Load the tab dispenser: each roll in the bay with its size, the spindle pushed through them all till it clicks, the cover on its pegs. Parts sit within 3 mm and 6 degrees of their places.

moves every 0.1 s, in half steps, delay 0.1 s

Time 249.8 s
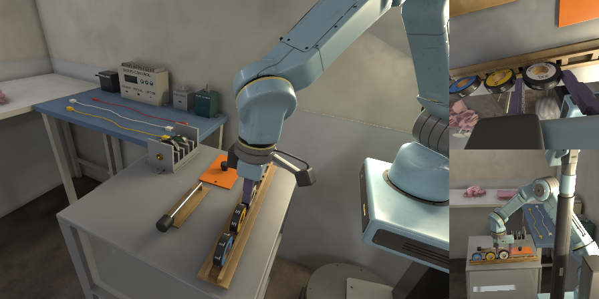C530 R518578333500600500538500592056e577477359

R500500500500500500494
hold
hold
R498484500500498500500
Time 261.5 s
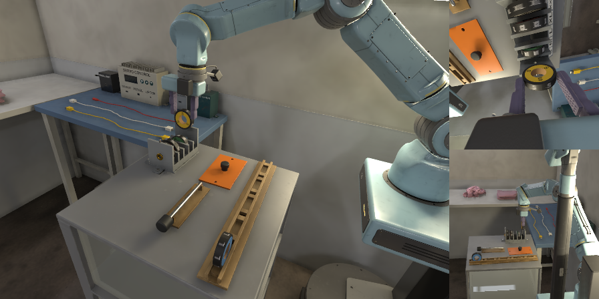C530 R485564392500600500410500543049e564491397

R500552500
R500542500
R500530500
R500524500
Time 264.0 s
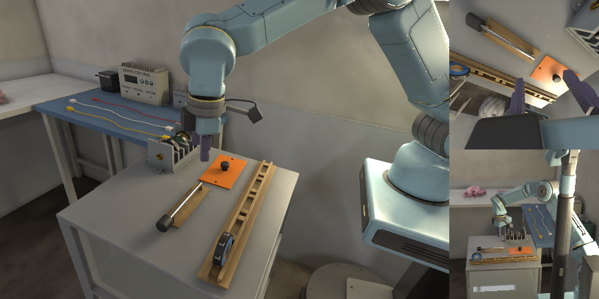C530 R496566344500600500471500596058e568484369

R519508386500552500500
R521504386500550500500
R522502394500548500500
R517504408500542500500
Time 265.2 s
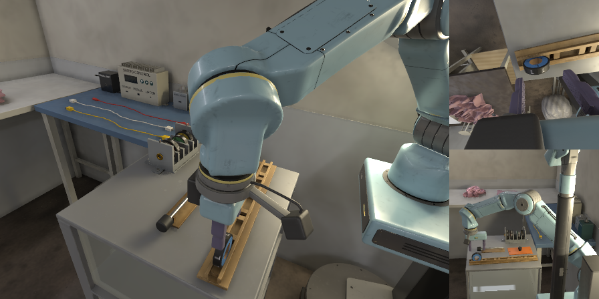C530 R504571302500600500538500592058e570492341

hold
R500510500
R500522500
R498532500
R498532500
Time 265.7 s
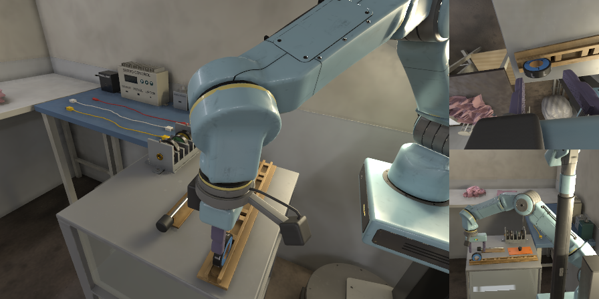C530 R504574302500600500538500593058e569492341

R500528502
R500518502
R500508500
R500502500
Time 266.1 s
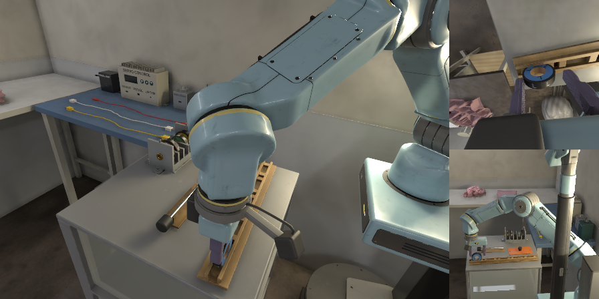C530 R504579302500600500538500592058e568495341

R500500500500500500485
hold
R500500500
hold
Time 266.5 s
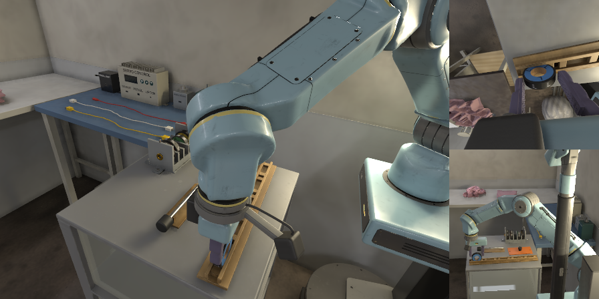C530 R504579302500600500538500592048e568495340

hold
hold
R500500500500500500494
hold
hold
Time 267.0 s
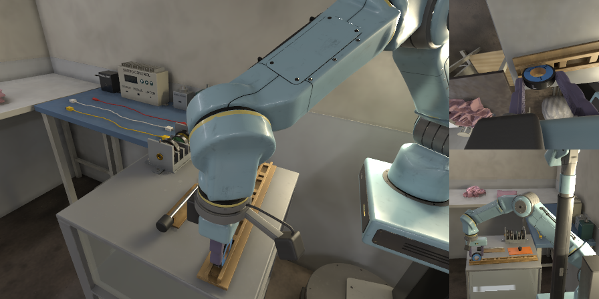C530 R504579302500600500538500592047e568495340

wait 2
R500484500
R498466500500496500500
R494446502500484500500
R491434509500472500500
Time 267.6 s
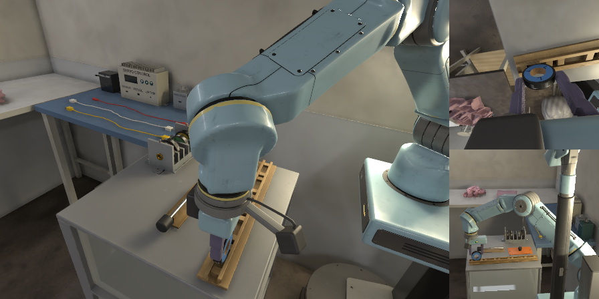C530 R504576302500600500537500593047e568493341

R486426521500462500500
R483430539500454500500
R477456568500450500500
R475482592500448500500
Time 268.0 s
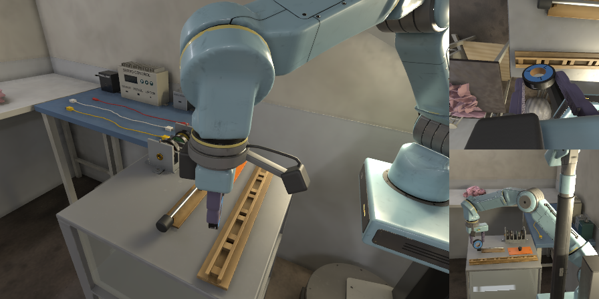C530 R501561307500600500510500599047e570489346

R474498604500450500500
R473500613500450500500
R475500610500450500500
R473500611500448500500
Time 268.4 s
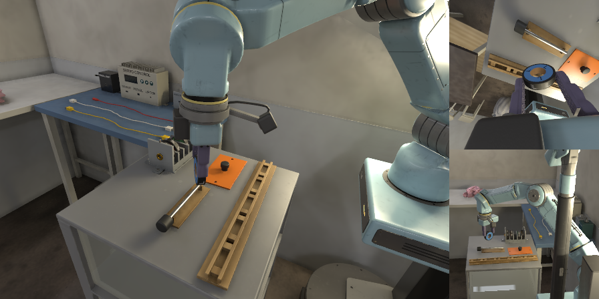C530 R495559328500600500473500596047e568486360

R473498611500448500500
R473498609500450500500
R471500613502450500500
R471504611500450500500
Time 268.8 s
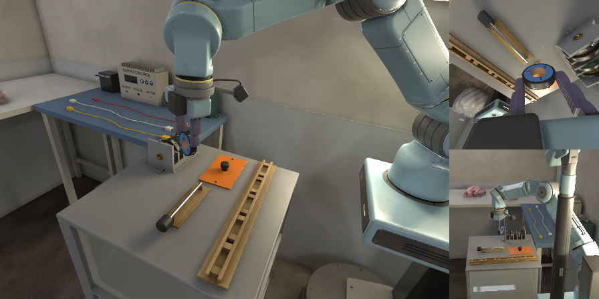C530 R490558352500600500438500579047e565487374

R470502605500454502500
R473502592500458502500
R478506570500466500500
R480514552500476500500
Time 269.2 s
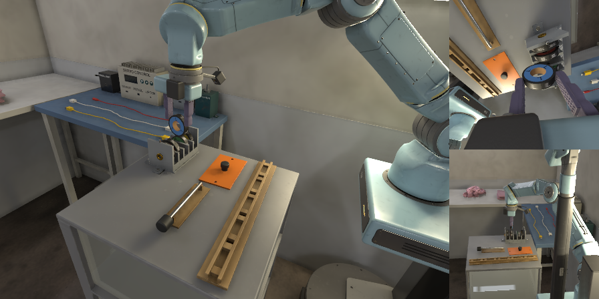C530 R483559374500600500415500553047e563491386

R484522531500488500500
R491520513
R496512504
hold
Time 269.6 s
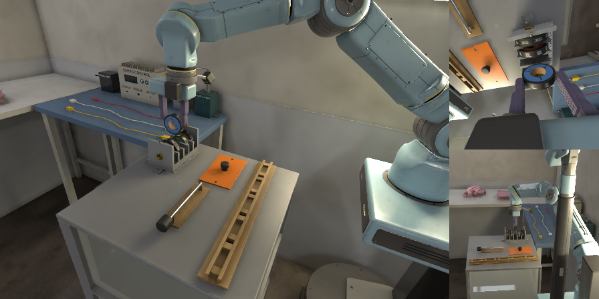C530 R480563382500600500410500543047e560495390

R500500500
R500500498500498500500
hold
R500500500
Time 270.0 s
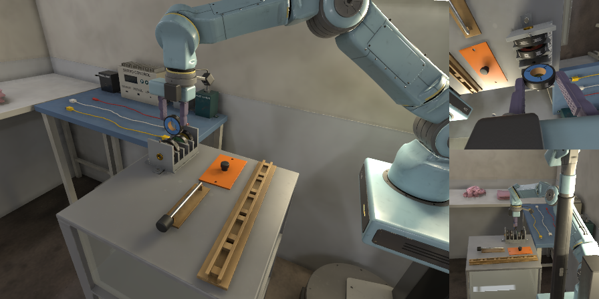C530 R480563382500600500410500543047e560496390

hold
hold
R502512500
R502528498
R502542498
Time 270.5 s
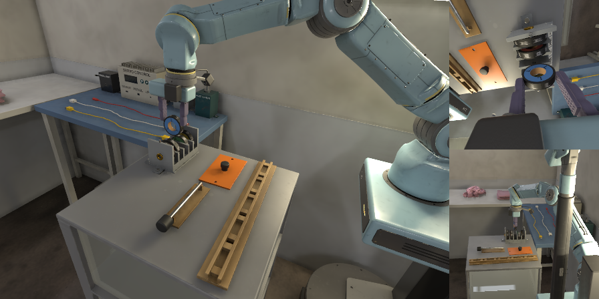C530 R480564382500600500410500543047e560496391

R504546498
R502544498
R500534500
R500526500
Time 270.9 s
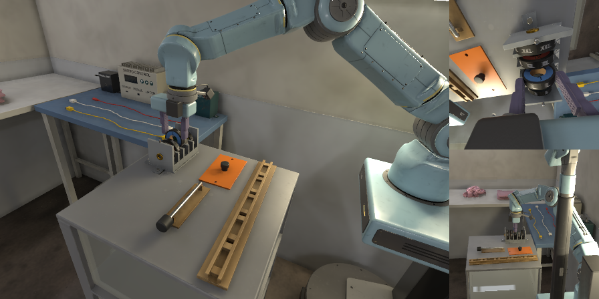C530 R481573382500600500410500543047e558498391

R500520502
hold
R500504500500500500514
R500500500500500500509
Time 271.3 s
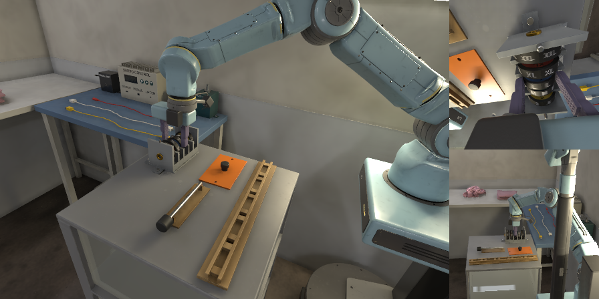C530 R481578382500600500410500543047e557500392

hold
R500500500
hold
hold
R500484500
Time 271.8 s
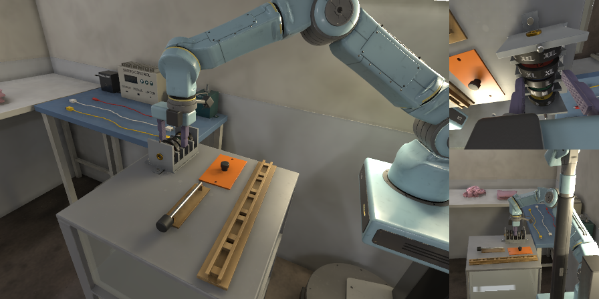C530 R481578382500600500410500543056e557500392

R502464498500500500474
R511442485
R517434465
R514458427
